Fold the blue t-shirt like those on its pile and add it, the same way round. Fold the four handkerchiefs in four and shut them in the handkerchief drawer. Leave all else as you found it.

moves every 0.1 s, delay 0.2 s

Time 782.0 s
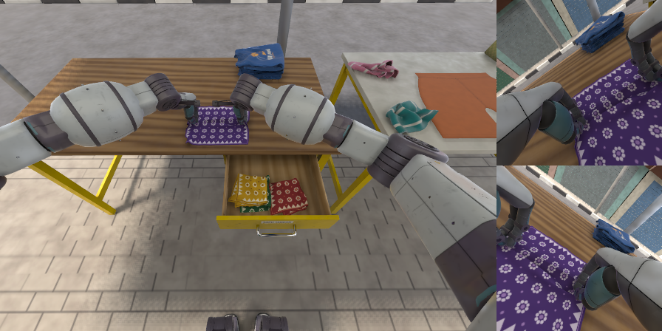C556 R497642409500600501496499600000t522556650i529568653m506568653e595593318 L445644408500600500499500400000t521443650i531432654m507436651e367573296 E500556

R500501500
hold
hold
hold
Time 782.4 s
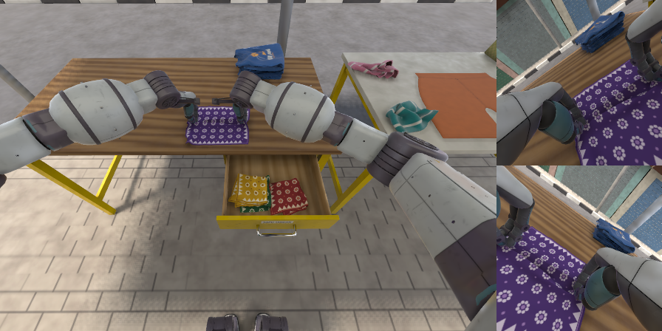C556 R497641409500600500496500600000t522556650i529568653m506568653e595592319 L445643408500600499499499400000t521443650i531432654m507436651e367572296 E500556

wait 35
R500496500 L500496500
R500492500 L500492500
R500489500 L500489500
R500490500 L500490500501500500500
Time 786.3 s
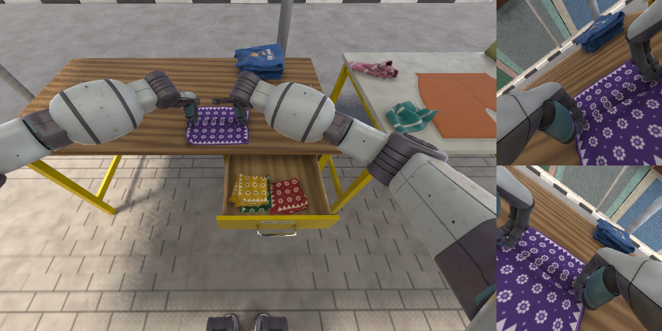C556 R497641409500600500496500600000t522556650i529568653m506569653e595592319 L445643408500600499499499400000t521443650i531432654m507436651e367572297 E500556

R500490501 L500490500
R500490501 L500490500
R500489500499500500500 L500490501
R500489500 L500490501
